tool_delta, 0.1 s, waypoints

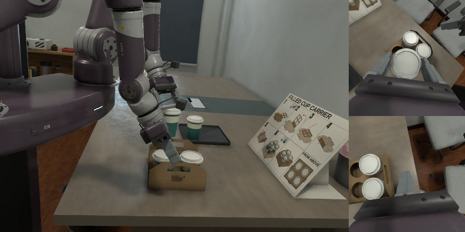R 37 341 668, 55 84 -1, 7 -6 -100, 0. L 16 278 913, 43 76 -48, -74 0 -67, 78. Base. Camera 493, 3 31 95, 99 -10 0

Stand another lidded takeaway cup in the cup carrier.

R499500500500500499500 L512531510489500512496 B500500500
